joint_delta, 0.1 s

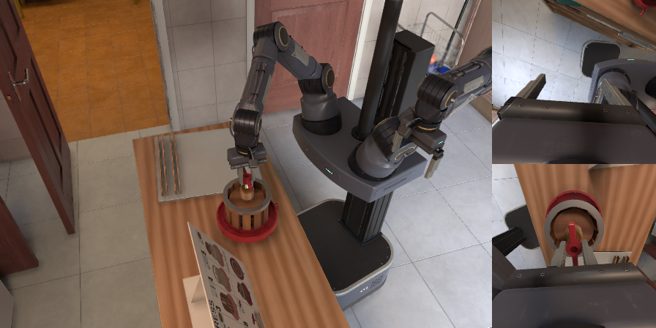R joints -26 50 9 73 -26 71 -32, 508 36 227, 0 0 -100, 97 -25 0, 29. L joints -4 -33 -10 110 -25 100 -9, 181 360 404, 0 0 -100, 0 -100 0, 110. Torso joints 531. Base. Camera 1014 874 1233, -37 -62 -69, -85 52 0

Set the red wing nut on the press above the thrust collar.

R501497500504500500500471 B500500500
